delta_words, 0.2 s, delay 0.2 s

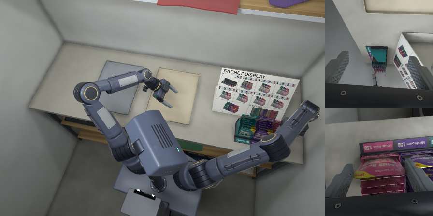R 608 1163 405, -10 97 -21, -97 -5 23, 80. L 4 1097 611, 66 71 -23, 32 0 95, 92. Base. Camera 1305, -5 89 45, 100 5 0

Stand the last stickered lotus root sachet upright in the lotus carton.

R left 2 down 24 away 2 tipnear 1 tipright 1 close 2 L right 0 tipaway 0 B500500500
